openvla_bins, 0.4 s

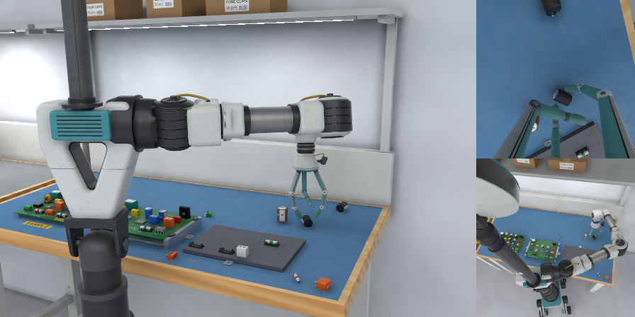R 228 182 1561, 3 99 12, 7 12 -99, 61, tips 0 53 154, 25 14 200, -25 14 200. Base. Camera 599, -2 -97 -25

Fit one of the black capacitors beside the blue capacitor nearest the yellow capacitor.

131 116 137 47 131 123 89 128 128 128 128 128 128 128 128 128 128 128 128
